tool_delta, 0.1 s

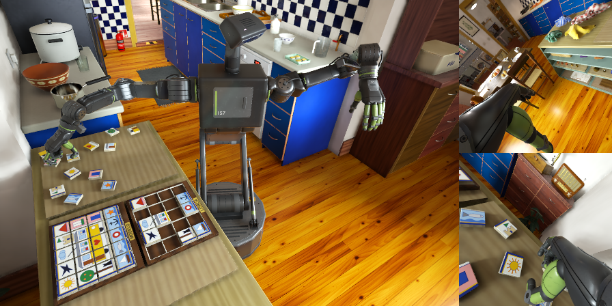R -643 759 857, 1 100 0, -74 1 -67, 33, tips 16 14 109, 15 80 109, 6 44 74, -10 40 66, -22 39 60. L 487 502 852, 0 100 0, -10 0 100, 96, tips 15 12 123, 21 -106 124, 4 -106 125, -13 -107 122, -28 -104 102. Base. Camera 813, 3 62 78, 100 -4 0

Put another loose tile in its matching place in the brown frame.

R444515500500500497501t500500500i500500500m500500500r500500499l500500500 L500500500500500500500 B500500500
